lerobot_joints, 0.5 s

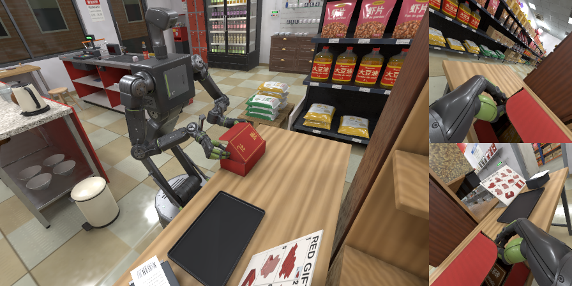R joints -3 13 -40 119 -54 -68 139, 462 -111 901, 87 36 -35, 38 -92 0, 2, tips 15 38 124, 23 55 125, 6 54 125, -10 43 56, -22 42 51. L joints 19 28 -65 118 -43 -88 158, 465 103 896, 86 -37 -35, -39 -92 2, 0, tips 16 -37 124, 25 -52 126, 7 -51 124, -10 -43 56, -22 -42 51. Torso joints 435. Base. Camera 868 -758 1477, -49 67 -56, 83 56 -7
{"right_j1.pos": -2.6, "right_j2.pos": 13.5, "right_j3.pos": -39.6, "right_j4.pos": 119.4, "right_j5.pos": -54.0, "right_j6.pos": -68.5, "right_j7.pos": 139.4, "right_grip.pos": 2, "right_thumb_x.pos": 15.2, "right_thumb_y.pos": 37.7, "right_thumb_z.pos": 123.9, "right_index_x.pos": 23.4, "right_index_y.pos": 54.9, "right_index_z.pos": 125.0, "right_middle_x.pos": 6.2, "right_middle_y.pos": 53.8, "right_middle_z.pos": 124.8, "right_ring_x.pos": -10.3, "right_ring_y.pos": 43.0, "right_ring_z.pos": 56.0, "right_little_x.pos": -22.0, "right_little_y.pos": 41.9, "right_little_z.pos": 50.6, "left_j1.pos": 18.8, "left_j2.pos": 27.8, "left_j3.pos": -64.5, "left_j4.pos": 117.9, "left_j5.pos": -43.4, "left_j6.pos": -87.9, "left_j7.pos": 157.7, "left_grip.pos": 0, "left_thumb_x.pos": 15.8, "left_thumb_y.pos": -36.9, "left_thumb_z.pos": 123.6, "left_index_x.pos": 25.2, "left_index_y.pos": -51.8, "left_index_z.pos": 126.1, "left_middle_x.pos": 6.8, "left_middle_y.pos": -51.1, "left_middle_z.pos": 124.3, "left_ring_x.pos": -9.8, "left_ring_y.pos": -43.1, "left_ring_z.pos": 56.1, "left_little_x.pos": -21.7, "left_little_y.pos": -41.7, "left_little_z.pos": 51.0, "t1.pos": 435.0, "forward.pos": 0.0, "left.pos": 0.0, "turn_left.pos": 0.0}

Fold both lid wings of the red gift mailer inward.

{"right_j1.pos": -3.2, "right_j2.pos": 13.8, "right_j3.pos": -39.5, "right_j4.pos": 119.8, "right_j5.pos": -53.4, "right_j6.pos": -68.2, "right_j7.pos": 139.1, "right_grip.pos": 53, "right_thumb_x.pos": 15.2, "right_thumb_y.pos": 14.2, "right_thumb_z.pos": 124.7, "right_index_x.pos": 23.7, "right_index_y.pos": 82.0, "right_index_z.pos": 124.0, "right_middle_x.pos": 6.2, "right_middle_y.pos": 80.1, "right_middle_z.pos": 124.8, "right_ring_x.pos": -10.3, "right_ring_y.pos": 40.7, "right_ring_z.pos": 62.4, "right_little_x.pos": -21.1, "right_little_y.pos": 39.7, "right_little_z.pos": 56.9, "left_j1.pos": 18.9, "left_j2.pos": 27.7, "left_j3.pos": -64.6, "left_j4.pos": 117.9, "left_j5.pos": -42.9, "left_j6.pos": -87.4, "left_j7.pos": 157.4, "left_grip.pos": 0, "left_thumb_x.pos": 16.0, "left_thumb_y.pos": -54.7, "left_thumb_z.pos": 117.0, "left_index_x.pos": 20.2, "left_index_y.pos": -38.8, "left_index_z.pos": 121.1, "left_middle_x.pos": 5.9, "left_middle_y.pos": -45.3, "left_middle_z.pos": 121.5, "left_ring_x.pos": -10.0, "left_ring_y.pos": -42.9, "left_ring_z.pos": 55.9, "left_little_x.pos": -21.3, "left_little_y.pos": -41.7, "left_little_z.pos": 50.9, "t1.pos": 435.0, "forward.pos": 0.2, "left.pos": -0.1, "turn_left.pos": 0.0}
